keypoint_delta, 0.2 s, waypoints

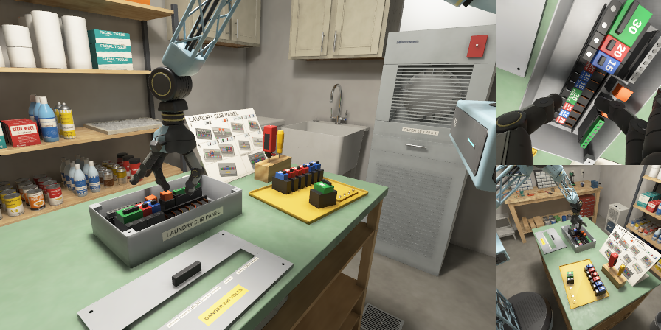R -195 302 737, -1 100 1, -95 -1 30, 50, tips 0 -38 176, 30 120 161, 0 36 177, -30 123 158. Camera 424, 0 31 95, 100 -1 0

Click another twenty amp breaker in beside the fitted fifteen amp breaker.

R543499536511499518495502473t500499500i500505496m500500500r500501499
